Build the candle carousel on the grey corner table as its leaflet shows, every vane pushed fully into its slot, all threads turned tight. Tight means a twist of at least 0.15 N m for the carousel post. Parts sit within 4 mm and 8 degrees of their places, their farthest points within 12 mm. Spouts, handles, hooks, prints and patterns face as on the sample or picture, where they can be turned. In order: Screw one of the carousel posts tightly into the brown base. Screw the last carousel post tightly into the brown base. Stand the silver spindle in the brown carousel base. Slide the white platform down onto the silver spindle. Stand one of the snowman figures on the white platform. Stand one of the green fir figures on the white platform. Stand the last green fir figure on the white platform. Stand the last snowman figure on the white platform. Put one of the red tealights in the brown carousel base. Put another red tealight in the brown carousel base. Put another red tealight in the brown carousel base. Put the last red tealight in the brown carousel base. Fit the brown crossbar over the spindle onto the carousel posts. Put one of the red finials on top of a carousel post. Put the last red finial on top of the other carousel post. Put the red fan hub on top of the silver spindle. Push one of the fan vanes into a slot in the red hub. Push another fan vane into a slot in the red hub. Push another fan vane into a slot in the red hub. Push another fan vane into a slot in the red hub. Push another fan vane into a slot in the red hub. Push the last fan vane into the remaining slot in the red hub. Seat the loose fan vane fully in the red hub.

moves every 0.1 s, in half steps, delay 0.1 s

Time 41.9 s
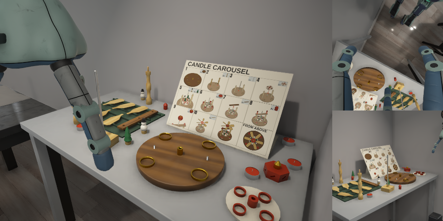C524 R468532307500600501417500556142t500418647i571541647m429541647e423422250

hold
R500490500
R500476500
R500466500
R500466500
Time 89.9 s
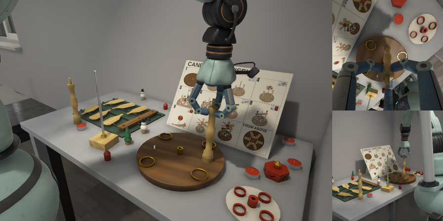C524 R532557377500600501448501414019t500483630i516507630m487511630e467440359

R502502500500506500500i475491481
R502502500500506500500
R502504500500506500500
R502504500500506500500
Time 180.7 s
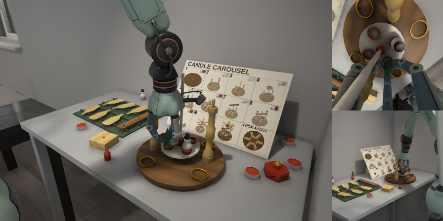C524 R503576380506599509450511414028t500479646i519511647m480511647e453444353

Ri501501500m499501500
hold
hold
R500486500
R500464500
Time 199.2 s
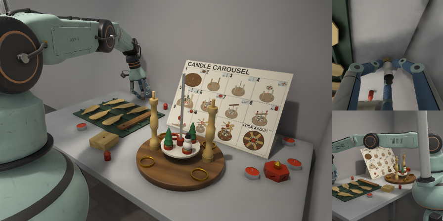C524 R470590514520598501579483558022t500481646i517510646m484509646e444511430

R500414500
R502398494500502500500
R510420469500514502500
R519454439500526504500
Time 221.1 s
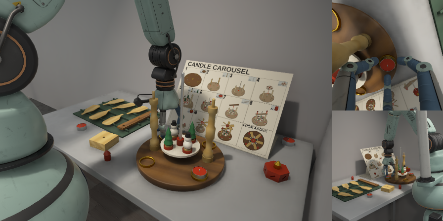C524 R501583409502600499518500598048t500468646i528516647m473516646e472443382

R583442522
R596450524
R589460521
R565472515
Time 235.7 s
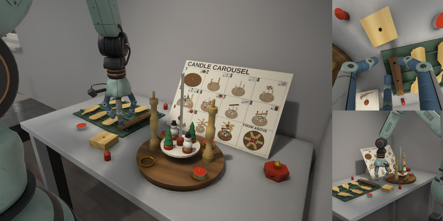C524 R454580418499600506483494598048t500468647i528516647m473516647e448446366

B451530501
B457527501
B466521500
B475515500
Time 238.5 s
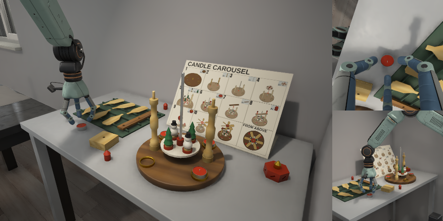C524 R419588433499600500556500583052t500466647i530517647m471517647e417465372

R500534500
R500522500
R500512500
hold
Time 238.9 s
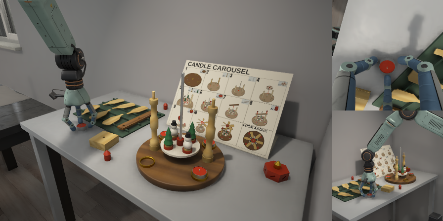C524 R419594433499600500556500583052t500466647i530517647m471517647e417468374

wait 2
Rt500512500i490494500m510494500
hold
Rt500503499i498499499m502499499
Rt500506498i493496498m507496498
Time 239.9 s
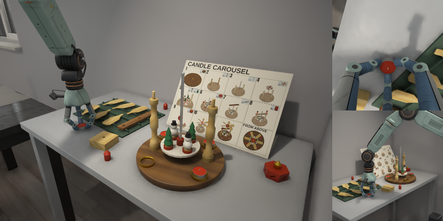C524 R419594433499600500556500583032t500476646i521512646m479512646e417468373

R524454480500504500500
R554456454500508500500
R577470434500510500500
R588482425500510500500
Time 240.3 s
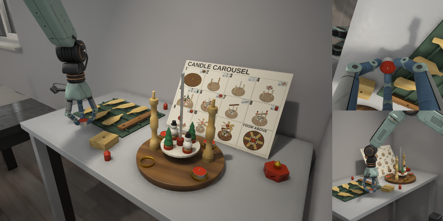C524 R427585426499600501559500581032t500476646i521512646m479512646e423458366

R588492421498512500500
R591496419498512500500
R588496423500512500500
R586494420500510498500
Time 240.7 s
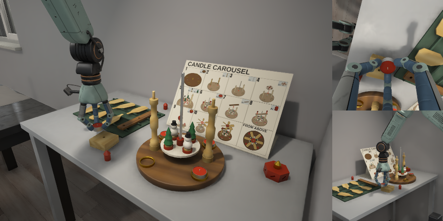C524 R446583409499600501566500576032t500476646i521512646m479512646e433451357

R586492420498510498500
R588488423498512500500
R590486425498512500500
R590486425498512498500
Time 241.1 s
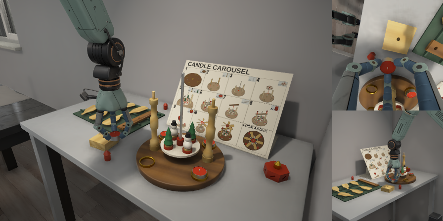C524 R466581392499600501572500570032t500476646i521512646m479512646e442447348

R590492425498510498500
R586502430498510500500
R570516445
R538532471
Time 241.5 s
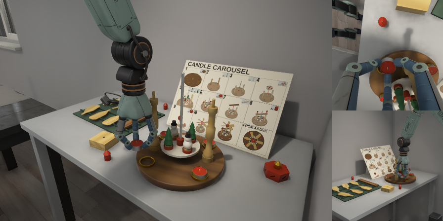C524 R485580376499600501577500564032t500476646i521512646m479512646e451447341

R513532489500500498500
hold
R500502498
hold
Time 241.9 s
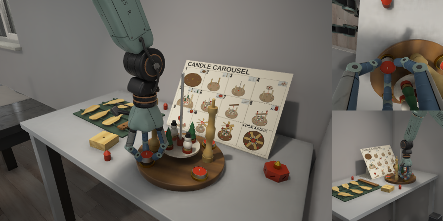C524 R488585373500600501577500564032t500476646i521512646m479512646e454450342

hold
R500508502
R500516502500500498500
R500516500
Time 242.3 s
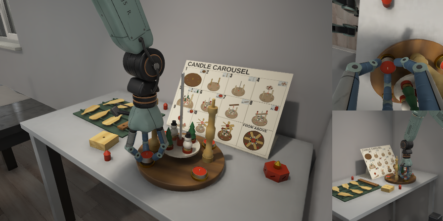C524 R488586373500600501577499564032t500476646i521512646m479512646e455451343

R500510500
R500506500
hold
hold
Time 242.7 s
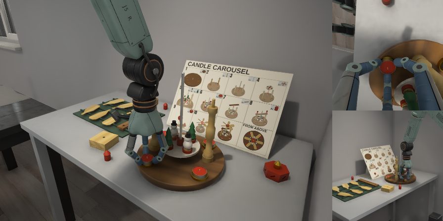C524 R488588373501600501577499564032t500476646i521512646m479512646e455452343

hold
Rt500504498i494498498m505496498
Rt500499500i499500500m501500500
Rt500498500i502501500m498501500
Rt500496500i504502500m497502500
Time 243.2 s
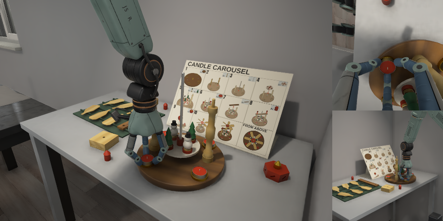C524 R488588373501600501577499564035t500474647i522513646m478513647e455451343

Rt500490500i509505500m491505500
Rt500488500i510506500m489506500
Rt500491500m492505500
Rt500496500
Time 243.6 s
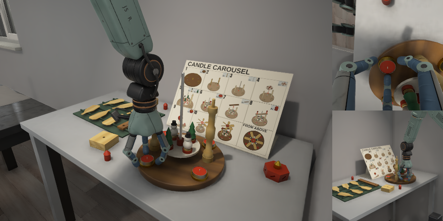C524 R488588373501600501577499564057t500463647i531518646m468518647e455451343

Ri501501500
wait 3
R500488500
R500468500
R485458513500510500500
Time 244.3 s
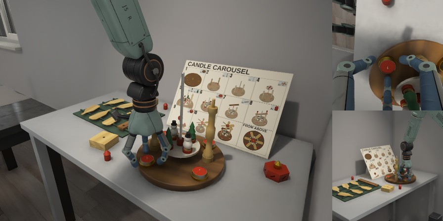C524 R488586373501600501577499564060t500462647i533519646m467519647e454449342

R459458537500528500500
R437472561500544500500
R430494575500556502500
R439506588500560502500
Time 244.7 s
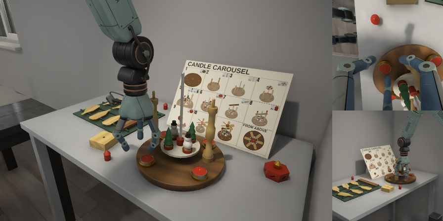C524 R478579383501600501590499543060t500462647i533519646m467519647e445446345

R456510597500562500500
R478508605502564500500
R504502605502562502500
R522494608502564502500
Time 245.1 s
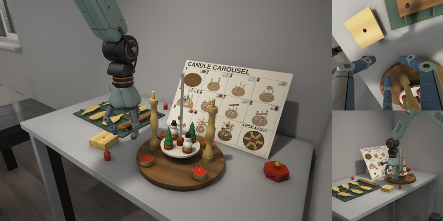C524 R470581404501600500600499498060t500462647i533519646m467519647e443455356

R528488606502564500500
R524484606502562500500
R518482608502562500500
R514490607500548500500
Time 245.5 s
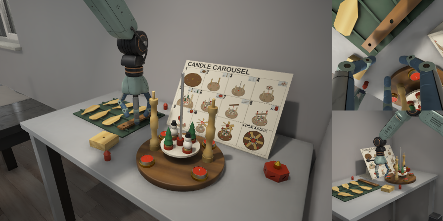C524 R476578428499600500588501452060t500462647i533519646m467519647e444468365

R508500603500524498500
R504516581502508498500
R503530540
R501528514
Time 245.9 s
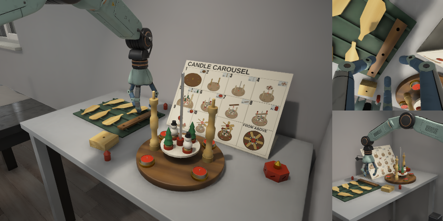C524 R477579446500600499578500438060t500462647i533519646m467519647e444486373

R500514504
hold
hold
hold
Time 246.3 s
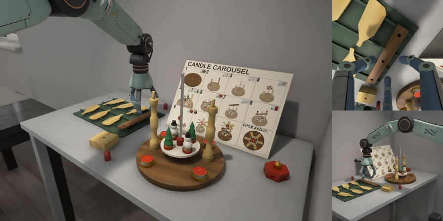C524 R477582447500600500579500438060t500462647i533519646m467519647e444487374

R500512500
R500526500
R500536500
R502538500
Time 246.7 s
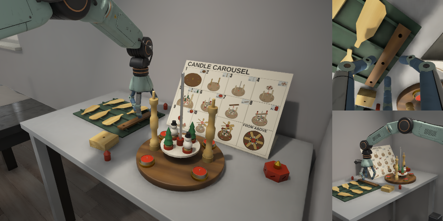C524 R477587447500600500579500438060t500462647i533519646m467519647e445490375

R500532500
R500522500
R500510500
hold
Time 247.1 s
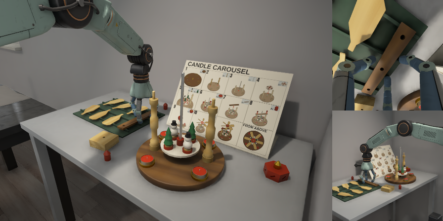C524 R477591447500600500579500438060t500462647i533519646m467519646e445493375

hold
Rm500500501
Rt500506500i495497500m504498501
Rt500512500i490494500m510495501
Rt500512500i490494500
Rt500505500i496498500m510494500
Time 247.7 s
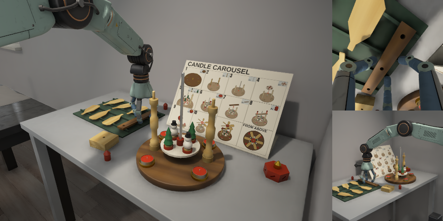C524 R477591447500600500579500438049t500470647i528516647m470517647e445493375

Rt500502499i497498499m500499499
Rt500505498i494495498m501497498
R498498500t500507497i493494497m501497498
R500480498500504500500t500509497i492493497m504495498
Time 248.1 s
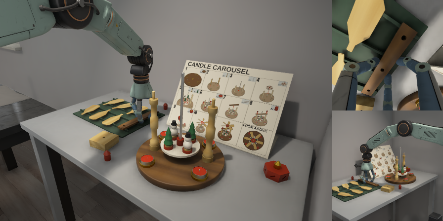C524 R477592447500600500579500438043t500471647i525515647m475516646e445493375

R505456492500510500500
R520434473500522500500t500507498i496494498
R534424450500534500500
R547422433500542500500
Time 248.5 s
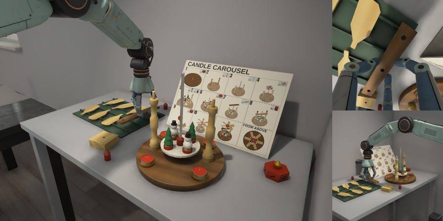C524 R480581443500600501570500429040t500472647i522515646m475515646e446480370

R552428428500544502500
R552430426498544502500t500508498i498493499m502495499
R552428424498546500500
R552426426498546500500
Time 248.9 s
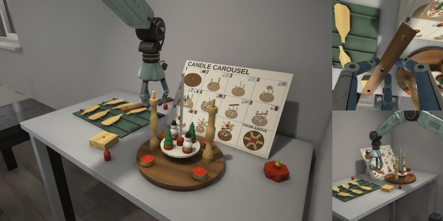C524 R491565427500600501543501410040t500471647i523514646m476515646e450464359

R552426430498544500500
R552424430500544500500i498494498m500495499
R548424429500544500500
R550422430498544500500
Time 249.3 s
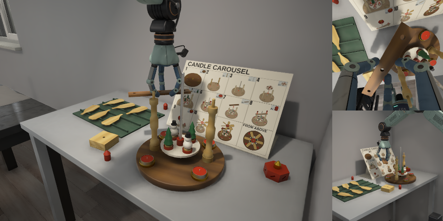C524 R502549412500600501511501401040t500471647i523514646m476515646e451452347

R549424432498544500500
R547426433498542500500
R543430437498538502500
R534444450500532500500
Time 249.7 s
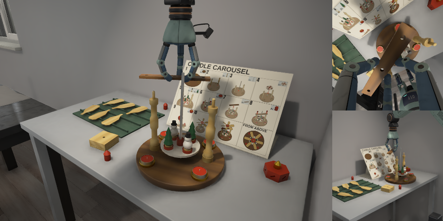C524 R512532396500600501478501402040t500471647i523514646m475514646e452445338

R523464468500522500500
R511484485
R504494496498502500500
hold
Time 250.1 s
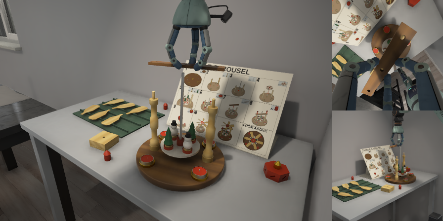C524 R516526390500600501465501406040t500471647i523514646m475514646e452444335

hold
R495500482502500498500
R491502463
R487506457504502498500
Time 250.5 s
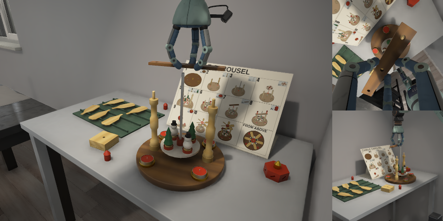C524 R516526388501600501465501406040t500471647i523514646m475514646e450441333

R489510461504502498500
R494512477
R496512494
hold
